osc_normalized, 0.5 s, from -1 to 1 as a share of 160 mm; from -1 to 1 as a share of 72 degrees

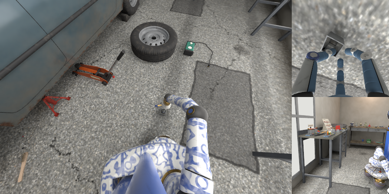R 191 508 85, 2 0 -100, 49 87 1, 27, tips 0 -22 146, 19 11 147, -18 11 146. Base. Head 80 65. Camera -49 211 1073, 7 42 -91, 98 -17 0

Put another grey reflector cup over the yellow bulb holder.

[0.005, -0.005, -0.145, -0.002, 0.001, 0.007, 0.86, 0.000, 0.061, 0.000, -0.050, -0.032, 0.000, 0.046, -0.030, 0.000, 0.000, 0.000, 0.000, 0.000, 0.000]
